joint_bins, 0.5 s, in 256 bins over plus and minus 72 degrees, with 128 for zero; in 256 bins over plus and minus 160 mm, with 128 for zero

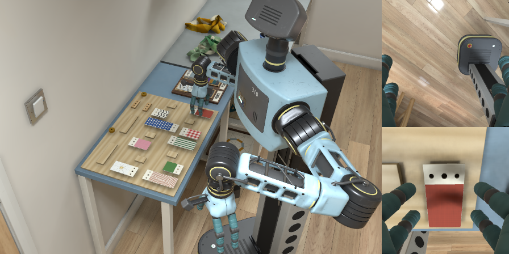R joints -42 -7 56 128 30 -95 85, 96 -456 47, 0 0 -100, -66 -75 0, 63, tips 19 -40 131, 19 39 131, -19 39 131, -19 -39 131. L joints 151 79 -131 113 107 -105 122, 384 370 396, 0 0 -100, 0 -100 0, 112, tips 19 66 131, 19 -66 131, -19 -66 131, -19 66 131. Torso joints 789. Base. Camera 676 936 1288, -27 -69 -67, -94 35 2

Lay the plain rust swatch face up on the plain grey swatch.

129 127 126 122 126 134 127 112 128 132 128 128 123 128 128 123 128 128 133 128 128 128 128 128 128 128 128 255 128 128 128 128 128 128 128 128 128 128 128 128 128 128 128 128
